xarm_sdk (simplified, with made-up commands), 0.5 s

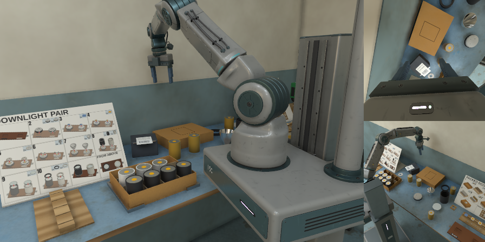R 168 -631 332, -10 -9 -99, -69 72 0, 78. Base. Camera 444 549 469, -28 -92 -27, -95 30 -3
arm.set_servo_cartesian([167.6, -630.7, 331.6, 179.8, -7.6, -136.1])
arm.set_gripper_position(603)
base.move(0.0, 0.0, 0.0)

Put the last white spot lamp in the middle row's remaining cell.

arm.set_servo_cartesian([166.8, -630.2, 332.5, 179.9, -7.5, -136.1])
base.move(48.0, 0.9, 2.5)
